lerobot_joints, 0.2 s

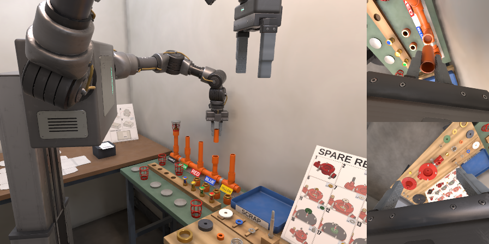R joints -26 147 44 101 -81 48 139, 461 -344 641, 0 0 -100, 0 100 0, 110. L joints 95 40 -117 69 -68 12 -155, 597 428 268, 1 0 -100, 99 -10 1, 26. Torso joints 902. Base. Camera 268 -837 668, 12 96 -25, 99 -12 1
{"right_j1.pos": -25.6, "right_j2.pos": 146.6, "right_j3.pos": 44.3, "right_j4.pos": 100.7, "right_j5.pos": -81.1, "right_j6.pos": 48.3, "right_j7.pos": 139.4, "right_grip.pos": 100, "left_j1.pos": 95.1, "left_j2.pos": 40.1, "left_j3.pos": -117.3, "left_j4.pos": 69.5, "left_j5.pos": -68.4, "left_j6.pos": 11.6, "left_j7.pos": -155.3, "left_grip.pos": 23, "t1.pos": 902.4, "forward.pos": 0.0, "left.pos": 0.0, "turn_left.pos": 0.0}

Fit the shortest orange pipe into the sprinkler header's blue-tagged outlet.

{"right_j1.pos": -25.6, "right_j2.pos": 146.7, "right_j3.pos": 44.3, "right_j4.pos": 100.6, "right_j5.pos": -81.1, "right_j6.pos": 48.4, "right_j7.pos": 139.4, "right_grip.pos": 100, "left_j1.pos": 94.1, "left_j2.pos": 39.9, "left_j3.pos": -117.4, "left_j4.pos": 68.8, "left_j5.pos": -67.5, "left_j6.pos": 11.4, "left_j7.pos": -155.5, "left_grip.pos": 0, "t1.pos": 902.4, "forward.pos": 0.0, "left.pos": 0.0, "turn_left.pos": 0.0}
